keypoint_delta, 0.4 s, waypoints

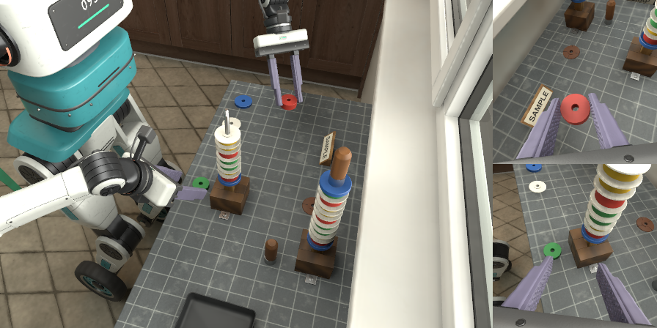R -128 737 563, 42 76 49, 76 -1 -65, 67. L 111 707 817, 16 77 -62, -97 0 -25, 43. Base. Camera 870, 0 76 65, 100 0 0

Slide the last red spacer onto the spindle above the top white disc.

R497507499497501500498502500 L435401418506498501488499494 B500500500
